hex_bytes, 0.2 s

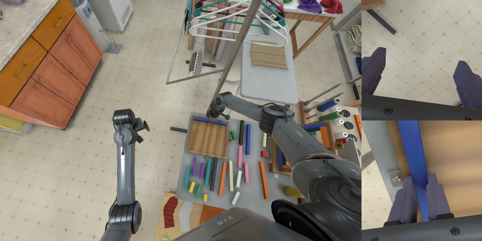R 216 941 367, 1 100 0, -19 0 -98, 18. L -229 735 216, 0 100 0, -91 0 -41, 94. Base. Camera 1863, 0 93 36, 100 0 0

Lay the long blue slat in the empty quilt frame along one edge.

8097FF80D7F47E47FFFFF800800800800800800000800800800
